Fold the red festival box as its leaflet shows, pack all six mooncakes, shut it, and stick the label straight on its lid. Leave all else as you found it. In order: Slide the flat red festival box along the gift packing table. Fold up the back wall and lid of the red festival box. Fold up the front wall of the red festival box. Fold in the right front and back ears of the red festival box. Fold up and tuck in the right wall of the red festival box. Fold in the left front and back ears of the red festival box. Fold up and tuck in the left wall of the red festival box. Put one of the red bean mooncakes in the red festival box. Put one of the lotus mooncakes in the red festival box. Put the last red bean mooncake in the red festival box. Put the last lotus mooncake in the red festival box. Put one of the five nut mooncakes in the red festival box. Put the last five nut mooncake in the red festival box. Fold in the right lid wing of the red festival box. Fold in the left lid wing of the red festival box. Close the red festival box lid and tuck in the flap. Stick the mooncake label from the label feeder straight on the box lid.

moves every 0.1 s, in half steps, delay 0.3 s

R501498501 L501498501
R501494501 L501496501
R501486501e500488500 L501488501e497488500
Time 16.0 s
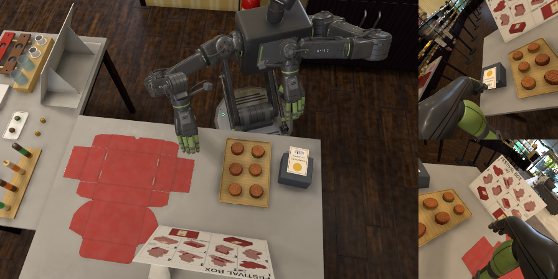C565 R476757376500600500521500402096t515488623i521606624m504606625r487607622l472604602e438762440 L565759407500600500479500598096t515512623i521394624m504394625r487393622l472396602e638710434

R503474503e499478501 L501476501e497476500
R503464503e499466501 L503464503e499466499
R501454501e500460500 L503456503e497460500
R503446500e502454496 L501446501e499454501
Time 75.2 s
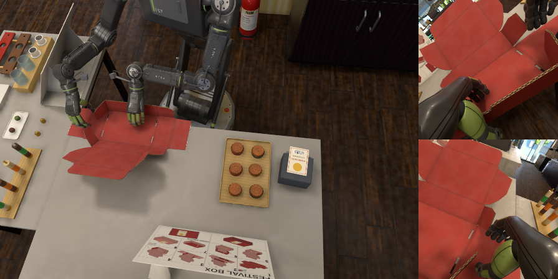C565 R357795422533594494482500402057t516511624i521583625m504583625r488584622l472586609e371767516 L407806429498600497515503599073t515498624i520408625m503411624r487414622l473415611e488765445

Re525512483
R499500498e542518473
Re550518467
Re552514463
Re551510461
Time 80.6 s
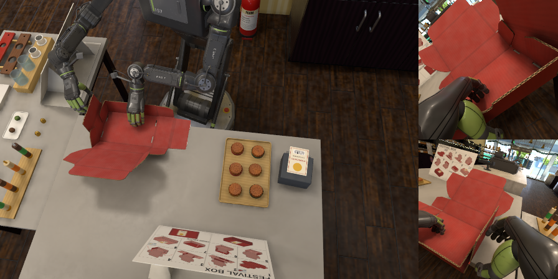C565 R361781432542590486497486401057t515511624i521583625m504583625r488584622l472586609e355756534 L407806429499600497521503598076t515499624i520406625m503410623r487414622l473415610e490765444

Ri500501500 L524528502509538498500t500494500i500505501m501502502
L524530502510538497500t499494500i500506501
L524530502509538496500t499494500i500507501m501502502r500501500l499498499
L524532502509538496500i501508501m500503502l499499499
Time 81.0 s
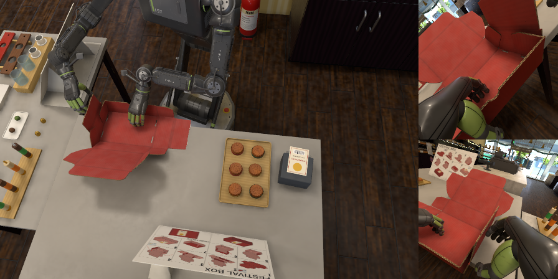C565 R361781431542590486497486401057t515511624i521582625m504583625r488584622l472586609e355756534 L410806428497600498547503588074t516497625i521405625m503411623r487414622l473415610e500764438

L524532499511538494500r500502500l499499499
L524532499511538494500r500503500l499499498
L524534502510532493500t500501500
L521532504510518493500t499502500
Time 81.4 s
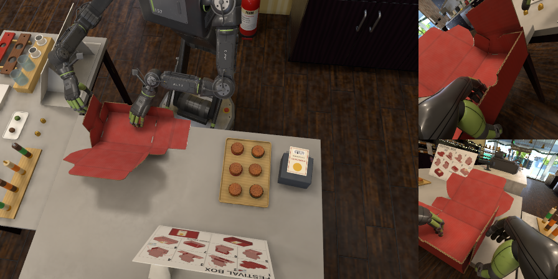C565 R361781431542590486497486401057t515511624i521582625m504583625r488584622l472586609e355756534 L413807427495600498569504573067t516491625i520405625m504413623r487415622l473416611e509761433

L516532505
L515532506510502490500t497502500i500506501
Li500506500
hold
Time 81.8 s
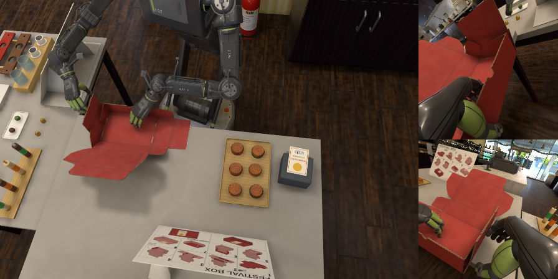C565 R361781432542590486497486401057t515511624i521583625m504583625r488584622l472586609e355756534 L414807426494600500582505557067t518491625i521405625m503413623r487418622l472416609e514758429

R508498494498492501500i501501501 L515534506
R520494487495472506500
R528492481493456510500 L515536506t499500500
R524494479491452514500 L515536506510502490500
R518500481488452514500 Li500504501m501501503
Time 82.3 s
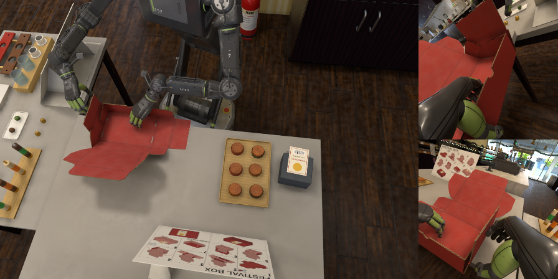C565 R362781431542590487502485401057t515511624i521583626m504583625r488584622l472586609e355756534 L414807426494600500582505557069t516494625i521407625m503414623r487418622l472416609e514758429

R515504484485450514500i501502499
R515506486485450514500i501503499
R515506486485450514500i501504499
R514508485487450512500i501505500
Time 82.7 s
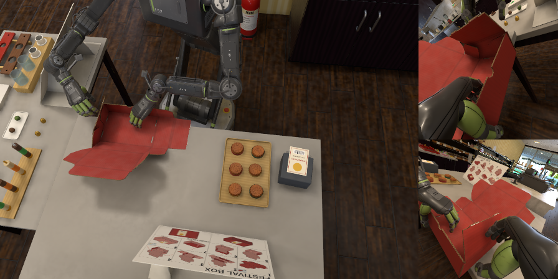C565 R366781427535593494542479412056t516511624i521581626m504583625r488584622l472586609e354754521 L414807426493600500582506557069t517494625i520407625m503414623r487418622l472416609e514758429

R514512482487450512500
R514514482487452512500i501505501
R515516481487450512500i501505501
R514514485490458510500i501505500
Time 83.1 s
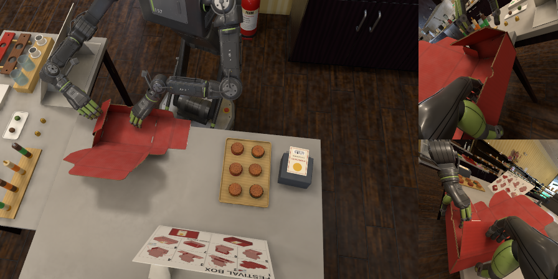C565 R368782425529596495569476432056t515511624i521581625m504583625r488584622l472586609e354752513 L414807426493600500582506557069t517494625i520407625m503414623r487418622l472416609e515758429

R510510493495476506500
R504506499i500504500
R503504500
hold
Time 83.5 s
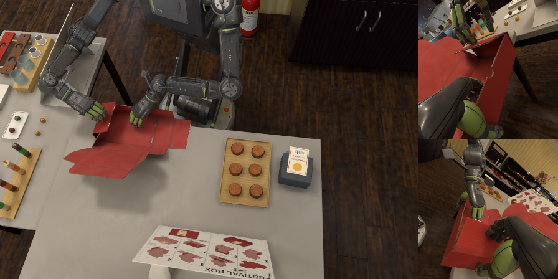C565 R370784421524597495589476460057t515511624i522583625m504583625r488584622l472586609e356749501 L414807426493600500582506557069t517494625i521407625m503414623r487418622l472416609e515758430

L515532506t498501499r500499500
L515518506t498502499i501503500m501498502r500496500l500496500
L514504505t498506500i500499500m501494502r500490500l501493499
Ri500502500 L510490503t499507500i500497500m501493502r500487500l501491498
L506466501t500506500m501493502
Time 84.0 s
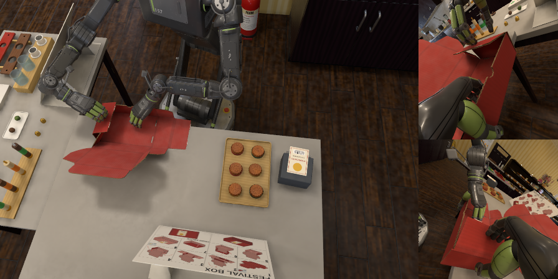C565 R370784421523597495589477462057t515511624i521584625m504583625r488584622l472586609e356749500 L414807426493600500582506557069t517494625i521407625m503414623r487418622l472416609e514758429

L500428500m500493501e488470471
Ri499499500 L508404494500496500500t500503500i500498500r500497500l500498499
L530408480499480506500t500501500m500499500
Ri499498500 L550428467500464510500t500502500i500498500m500499500r500497500l500498499
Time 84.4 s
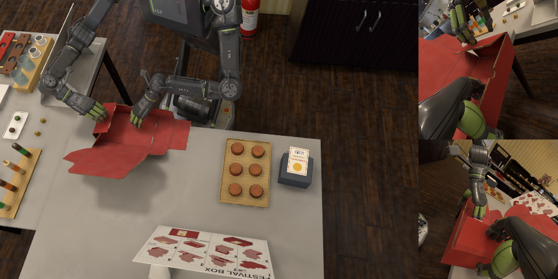C565 R370784421523597495589477462058t515511624i522586625m504583625r488584622l472586609e356749500 L416804426497600503582500557081t515501624i521405625m504406625r487405622l473406607e514756428

Ri500497500 L565448456496456515500
L570470450496454521500t500503500i500497500m500497500r500498500l500498499
Ri500496501 L568492441496456528500i500498500m500498500e584504524
L565512433498458534500t500503500i500497500m500497500r500497500l500498499e591502534
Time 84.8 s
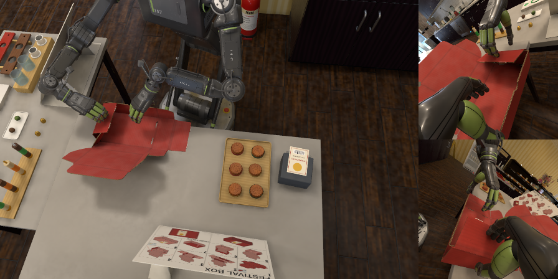C565 R370784421523597495589477462059t515511624i521586625m504583625r488584622l472586609e356749500 L421785422493600502574504568086t515504624i521403625m504402625r487402622l473404606e517752424

Ri500496500 L563528427499464538500
Ri500496500 L560538424501468542500t500502500i500498500m500497500r501497500l500497499
Ri500496500 L558544421505470544500
L555546420513476543500t500503499i500497499m500496500r500497500l500497499
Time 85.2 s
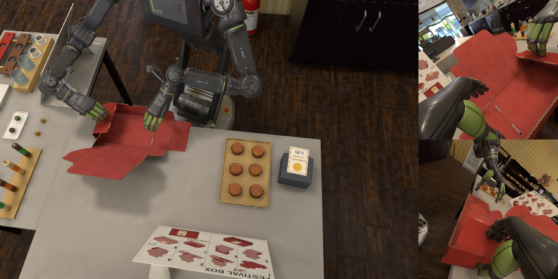C565 R371784421523597495589477462058t515511624i521585626m504583625r488584622l472586609e356749500 L434783409474596495545517587093t515507624i521399625m504400625r487399622l473402605e535752429

L555544420523480540500l499497498
L542544426527484535500r500497500l499497498
L506548448524490525500m500499500e487506492
Ri501498499 L483546471516494515500e470516490
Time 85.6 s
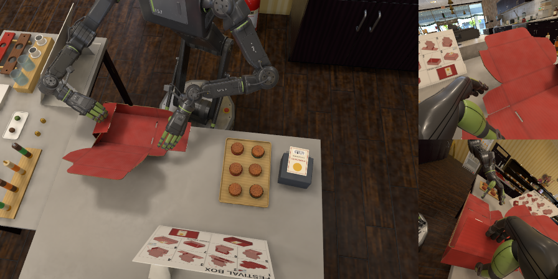C565 R371784421523597495589477462057t515511624i521583626m504583625r488584622l472586609e356749500 L446792392447584491519523595096t515510624i521397625m504396625r488396622l473398604e550753439

L483524491e478512497
L496504501501498502500e493504500
Ri500499500
hold
